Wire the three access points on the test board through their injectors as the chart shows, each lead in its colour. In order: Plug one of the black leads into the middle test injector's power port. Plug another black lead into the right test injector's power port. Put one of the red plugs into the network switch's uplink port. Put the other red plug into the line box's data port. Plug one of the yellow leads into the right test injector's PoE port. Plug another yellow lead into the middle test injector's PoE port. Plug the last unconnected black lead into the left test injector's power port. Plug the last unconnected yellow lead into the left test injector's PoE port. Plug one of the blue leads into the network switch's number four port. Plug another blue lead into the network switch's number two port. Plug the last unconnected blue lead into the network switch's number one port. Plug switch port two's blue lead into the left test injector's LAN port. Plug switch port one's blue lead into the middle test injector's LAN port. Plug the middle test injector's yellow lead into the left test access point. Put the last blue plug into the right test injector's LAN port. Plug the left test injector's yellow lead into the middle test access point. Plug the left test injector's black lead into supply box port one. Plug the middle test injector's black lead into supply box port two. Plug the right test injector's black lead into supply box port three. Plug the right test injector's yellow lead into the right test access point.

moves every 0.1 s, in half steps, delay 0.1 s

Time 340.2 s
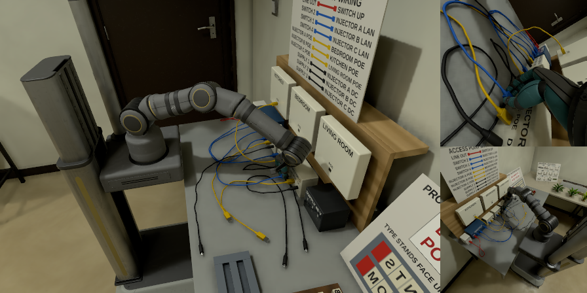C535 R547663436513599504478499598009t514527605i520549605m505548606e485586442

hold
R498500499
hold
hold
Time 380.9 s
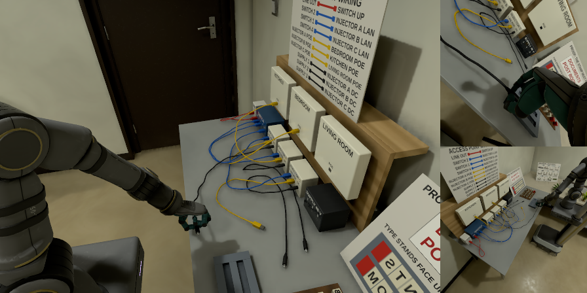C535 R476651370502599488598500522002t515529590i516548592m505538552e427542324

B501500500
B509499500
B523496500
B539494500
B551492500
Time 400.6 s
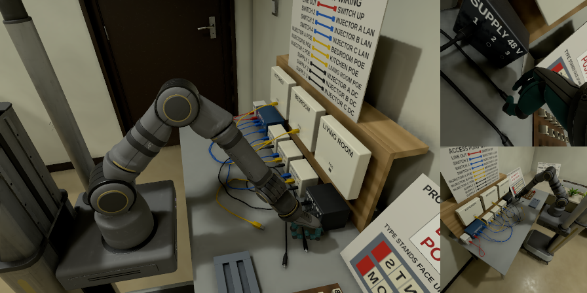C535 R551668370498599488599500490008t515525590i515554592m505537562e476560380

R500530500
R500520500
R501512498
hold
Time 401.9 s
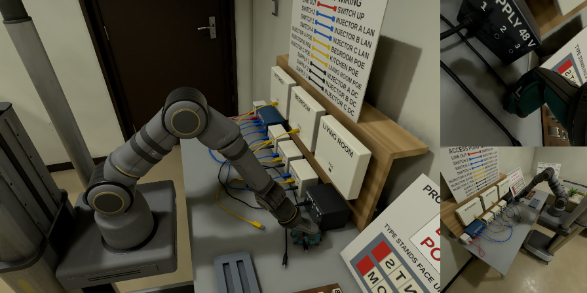C535 R551673370499599488600500490003t515527591i515549592m505537562e480563374

Rt501505497i501495497
Rt501506498i501495498m500500497
Rm500500497
hold
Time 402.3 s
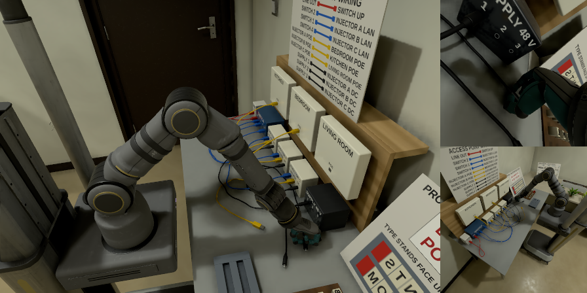C535 R551674370499599488600500490002t515528590i516548591m505537559e480563374

Ri501494498m500500497
Rt500506498
hold
R500498500m500500498
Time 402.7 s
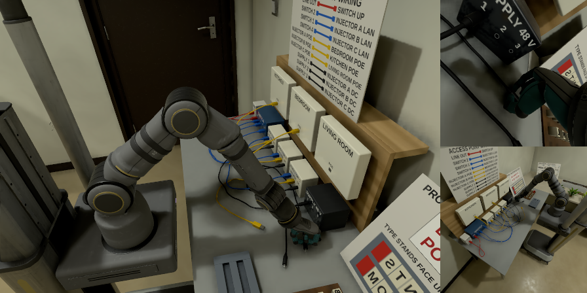C535 R551673370499599488600500490001t515528590i516548592m505537556e480563374

R500494500e497498510
R501488498e493494512
R501476498m500501498e486488517
R501464498e477482524
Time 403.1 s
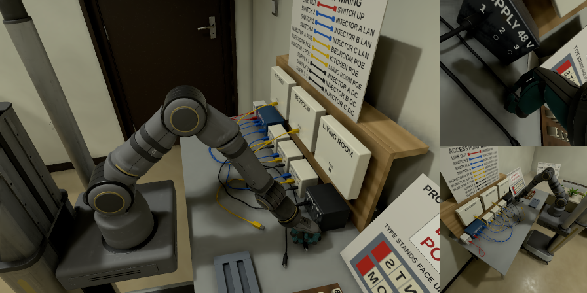C535 R551672370499599488600500490001t515529590i516548592m505537554e479562376

R498452499500498500500e471476527
R496448503500492500500e467474525
R494452506500482500500e470472497
R494458510500472500500e474472465
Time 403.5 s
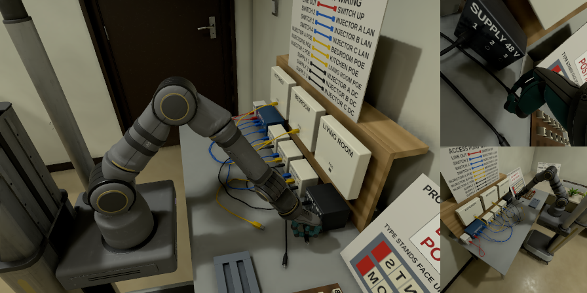C535 R551664371499599488600500493002t515529590i516548592m505538552e475558380

R490466513500462500500e480472434
R488468516500454500500e482476418
R486470520500450500500
R488470521502448501500
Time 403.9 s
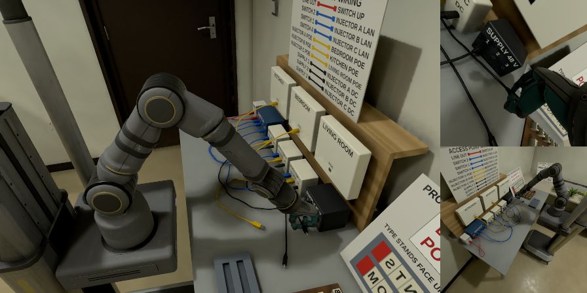C535 R549658373502599488598500517002t515529590i516548592m505538552e471553371

R490472522500446500500
R490474522502446501500e487498447
R490480526502446501500
R491486529502448501500
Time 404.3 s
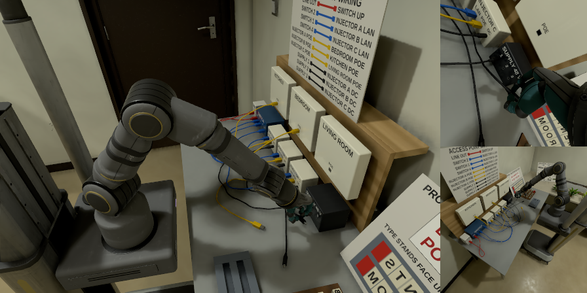C535 R547653377506599489587500549002t515529590i516548592m505538552e467552358

R492496530503448499500
R492502530503448499500
R495508529504448500500
R496514528506448501500
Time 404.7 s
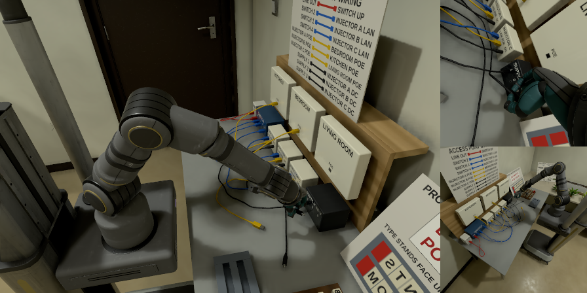C535 R546652383510599492567499574002t515529590i516548592m505538552e468554353

R497518526507448499500e530532483
R496520523509448500500e533532491
R496520523510450499500e535532499
R499520522510450499500e537536503
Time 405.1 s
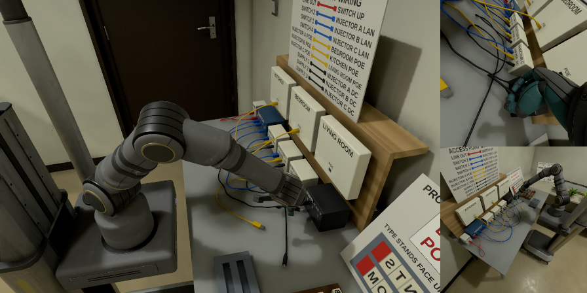C535 R545655388511599500539496592002t515529590i516548592m505538552e473559350

R504524518515452497500e540546495
R509526512519454499500e543558492
R517530507524456498500e547570490
R521532503529460498500e550582489
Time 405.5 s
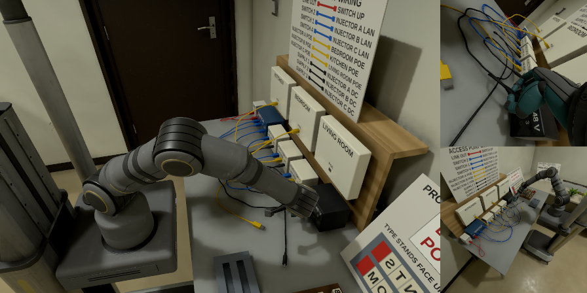C535 R546660392510599513510486599002t515529590i516548592m505538552e480567349

R524532502529464498500e545586493
R521528500526470499500e540582502
R514522499520478497500
R509512500513486498500
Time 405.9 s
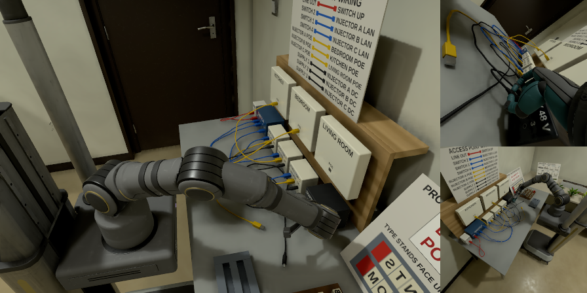C535 R550665393507595531488470594002t515529590i516548592m505538552e489582348

hold
R502502501
R500500500
hold
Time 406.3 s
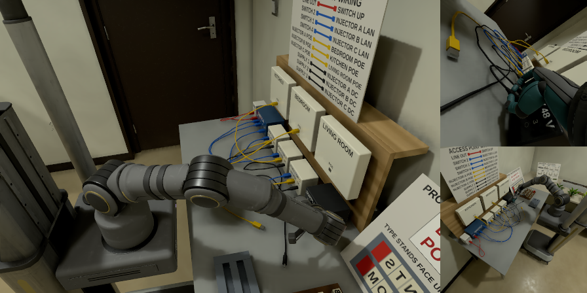C535 R551666393506593535483466593002t515529590i516548592m505538552e491587348

hold
hold
hold
R504498500
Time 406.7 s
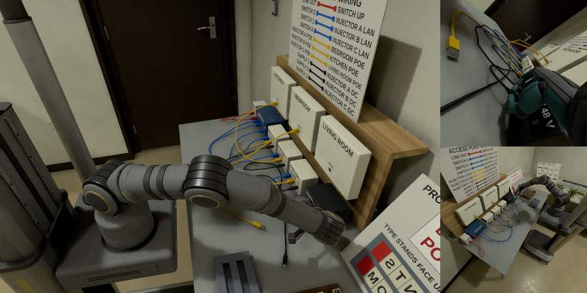C535 R551666393506593535484466593002t515529590i516548592m505538552e491587348

R508498502501504503500
R510498503500506504500
R510498503500506504500
R510500503
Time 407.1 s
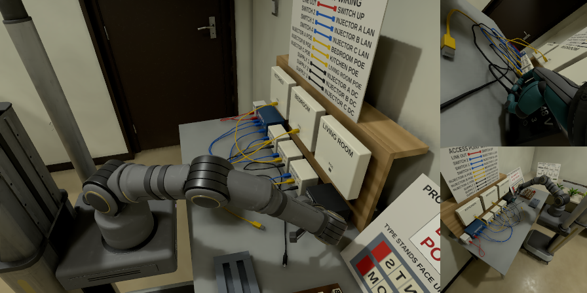C535 R552666393505593535486466593002t515529590i516548592m505538552e491588349

R510500503
R508500502
R508498502
R507498499
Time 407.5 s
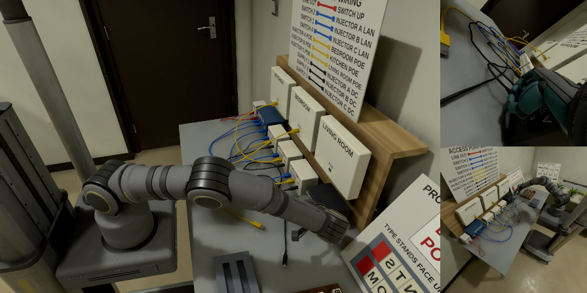C535 R553666394505594535487466593002t515529590i516548592m505538552e492589350

R507500499
R506500501
R508500502
R508498502
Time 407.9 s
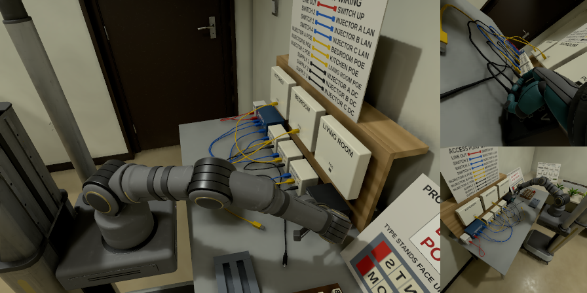C535 R555666394505594535487466593002t515529590i516548592m505538552e492590350

R509500500
R500500500
R498500499
hold
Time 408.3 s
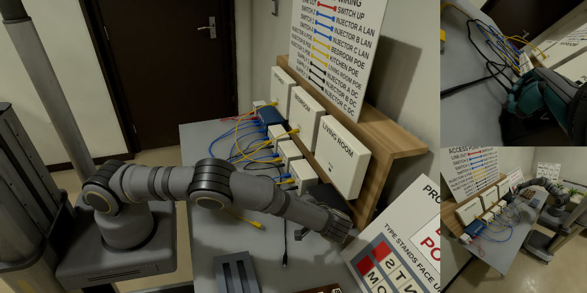C535 R555666394505594535487466593002t515529590i516548592m505538552e492591351

hold
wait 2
R501498498t501508496i501492495m500500501
R501498498500498500500t502515491i503485490m500499502
R502498497498494499500t503523485i505479483
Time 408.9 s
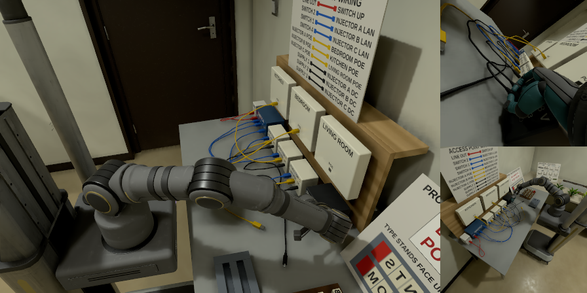C535 R555666394505594535487466593002t515529590i515548592m505538553e492591351

R502500497499492497500t503523484i505479482m500500501
R502500497499492497500t504524484i506478482m500501499
hold
hold
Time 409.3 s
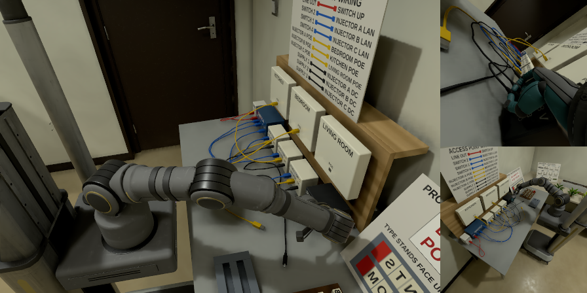C535 R555666394505594535482467593001t515530590i515548592m505538554e493592351

R504500497500498500500
R508500498501496498500
R510500499499494497500
R512498500499494497500e510516519
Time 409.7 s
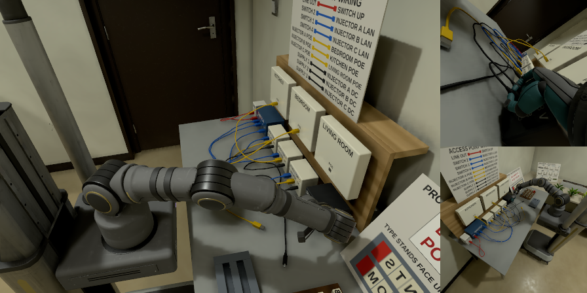C535 R555666394505594535480467592000t516531590i515548592m505538553e493593352

R510498499499496497500i506477481
R510498499501498498500
hold
hold
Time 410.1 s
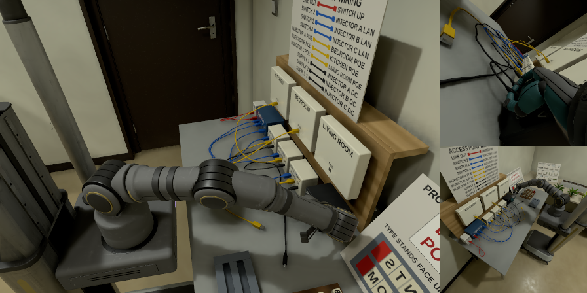C535 R556666394505594535477467592000t517531590i515548592m505538553e494595354

hold
R507498499500500500500
R512498500500498500500
R513496501499496497500
R516496500499496497500
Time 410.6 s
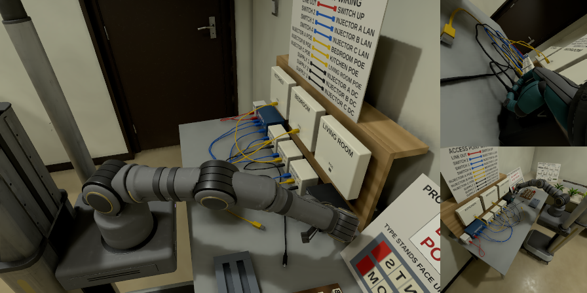C535 R556666394504594535476467591000t518531590i515548592m505538553e494596354

R519496499499496497500t500522484i506477480
R519498499499496497500
R519498499
R517498498501498498500
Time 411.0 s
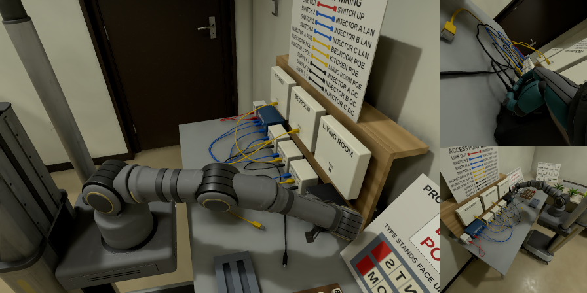C535 R558666394504594535472468591000t518531590i515548592m505538553e495599356

R520498497501498498500
hold
hold
hold
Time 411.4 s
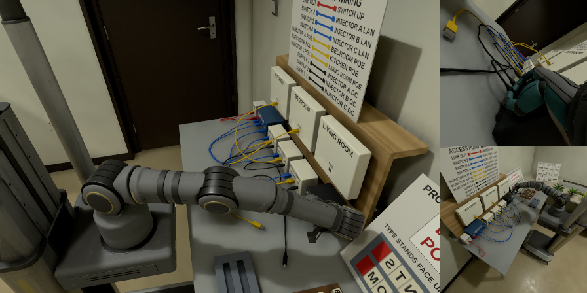C535 R558666394504594535470468590000t520532590i515548592m505538553e495602357

R510498499
R503498499
R498500499
R496500500
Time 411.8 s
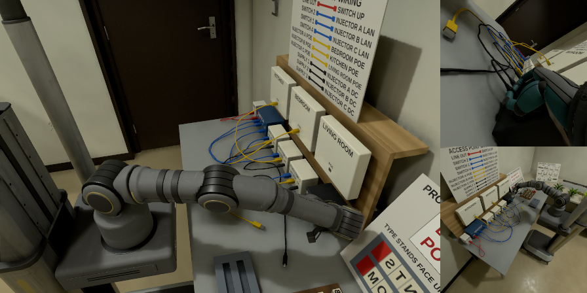C535 R558666394505594535470468590000t520532590i515548592m505538553e495601357

R496500500
hold
hold
Rt501522483i506477481
hold
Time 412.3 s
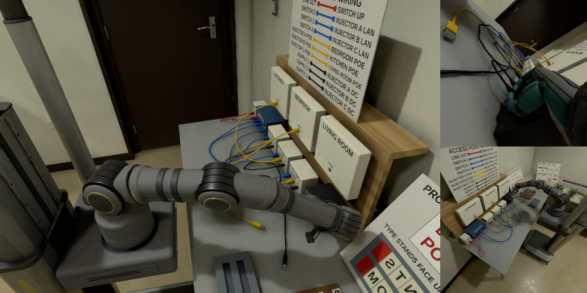C535 R558666394505594535471468590000t518531590i515548592m505538553e495598356

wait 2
Rt500512493i503487492
Rt499500500i500499500
Rt500499500i500501500
Rt500499500i500501500
R500500500t500498499i500501499
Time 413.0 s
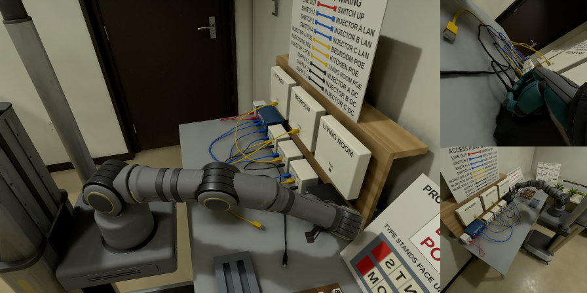C535 R558666394505594535471468590002t518529591i515550593m505538553e495598356

Rt500498500i500502500
Rt500497500i500503500
Rt500497500i500503500
Rt500499500m500500501
Rt498500500i500500499m500499504
Rt497501500m500500505
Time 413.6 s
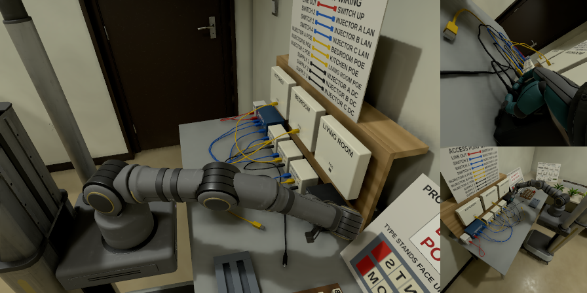C535 R557666394505594535471468590008t518526590i515554592m505538553e495598356

Rm500500505
Rm500500505
Rm500499504
Rm500499503
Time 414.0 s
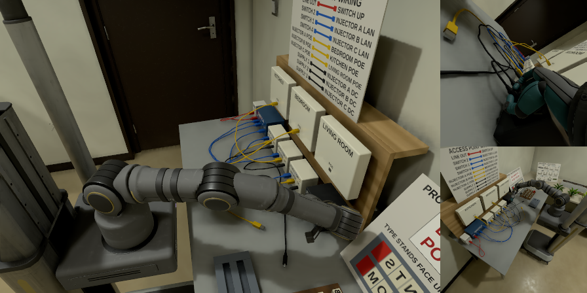C535 R558666394505594535471468590006t515527590i515553592m505537560e495598356

hold
R498496499
R497492498
R493480496
R486466497500504500500
